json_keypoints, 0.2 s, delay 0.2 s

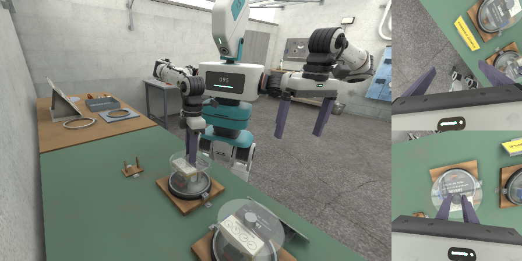R 539 20 999, 0 -1 -100, 70 72 0, 29. L 445 347 1134, 0 0 -100, 60 -80 0, 128. Base. Camera 1051 275 1363, -83 -39 -41, -44 90 3
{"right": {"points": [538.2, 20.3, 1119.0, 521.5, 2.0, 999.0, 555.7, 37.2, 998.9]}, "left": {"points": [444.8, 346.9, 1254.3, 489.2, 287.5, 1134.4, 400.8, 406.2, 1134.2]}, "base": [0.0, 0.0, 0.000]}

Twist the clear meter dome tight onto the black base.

{"right": {"points": [538.5, 19.9, 1119.0, 514.0, -5.4, 999.0, 563.3, 44.3, 998.9]}, "left": {"points": [444.7, 347.1, 1254.3, 489.1, 287.7, 1134.4, 400.7, 406.4, 1134.2]}}
